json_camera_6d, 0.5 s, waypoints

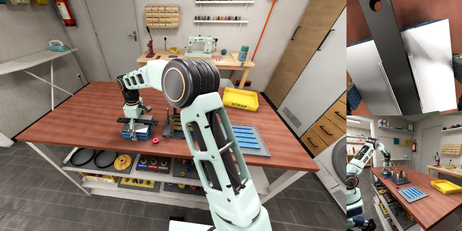R -187 77 705, 0 76 64, -12 64 -76, 128. Base. Head 6 40. Camera 520, 0 -77 -64
{"arm": {"position": [-0.187, 0.077, 0.705], "rotation": [0.993, 0.079, -0.089, -0.119, 0.639, -0.760], "gripper": 0.128}, "base": [0.000, 0.000, 0.000], "head": [0.106, 0.699]}

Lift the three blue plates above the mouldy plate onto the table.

{"arm": {"position": [-0.187, 0.079, 0.705], "rotation": [0.993, 0.080, -0.089, -0.120, 0.641, -0.758], "gripper": 0.138}, "base": [0.000, 0.000, 0.000], "head": [0.104, 0.698]}
